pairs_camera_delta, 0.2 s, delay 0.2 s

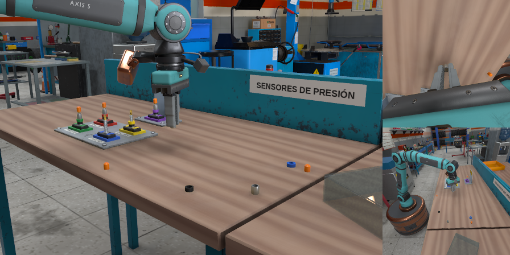R -44 -16 931, 3 97 25, -35 24 -90, 12. Camera 296, -2 -97 -25

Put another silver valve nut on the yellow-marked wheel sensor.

position x=-58 y=-34 z=+78 rotation rx=-0.5 ry=-19.5 rz=-4.4 grip=-12
